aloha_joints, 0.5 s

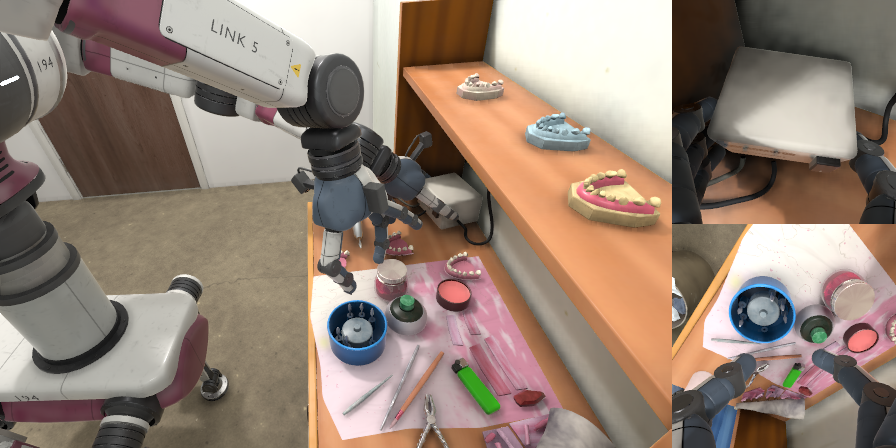R joints 127 11 36 78 -61 -53 -2, 678 -157 136, 18 -11 -98, 64 76 3, 48, tips 0 -34 145, 23 103 129, 0 32 147, -23 103 129. L joints 79 4 99 41 -157 -59 166, 844 130 46, 70 27 -67, 36 -93 0, 105, tips 0 60 146, 23 -61 148, 0 -62 147, -23 -61 147. Torso joints 168. Camera 661 -511 485, -4 79 -61, 100 0 -6
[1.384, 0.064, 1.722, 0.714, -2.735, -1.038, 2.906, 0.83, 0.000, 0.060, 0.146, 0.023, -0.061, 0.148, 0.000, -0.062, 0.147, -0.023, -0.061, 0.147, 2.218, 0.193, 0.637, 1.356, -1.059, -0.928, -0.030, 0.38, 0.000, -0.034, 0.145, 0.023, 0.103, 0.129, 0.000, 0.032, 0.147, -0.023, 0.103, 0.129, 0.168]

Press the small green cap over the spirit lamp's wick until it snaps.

[1.370, 0.131, 1.703, 0.874, -2.748, -1.086, 2.935, 0.71, 0.000, 0.033, 0.147, 0.023, -0.046, 0.150, 0.000, -0.046, 0.149, -0.023, -0.046, 0.149, 2.222, 0.195, 0.636, 1.362, -1.060, -0.926, -0.028, 0.38, 0.000, -0.033, 0.145, 0.023, 0.102, 0.129, 0.000, 0.032, 0.147, -0.023, 0.102, 0.129, 0.168]
